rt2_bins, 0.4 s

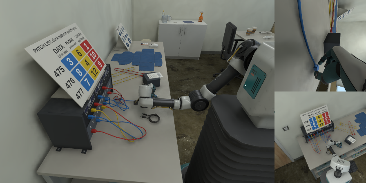R 428 -357 18, -63 -33 -70, 45 -89 1, 10, tips 15 29 124, 15 65 125, 7 43 73, -10 40 66, -21 39 59. Base. Camera 476 530 683, 7 -81 -58, -100 -8 0

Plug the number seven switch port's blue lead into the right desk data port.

0 128 128 124 128 128 128 251 128 131 128 129 124 129 128 128 128 128 128 129 128 129 128 128 128 128
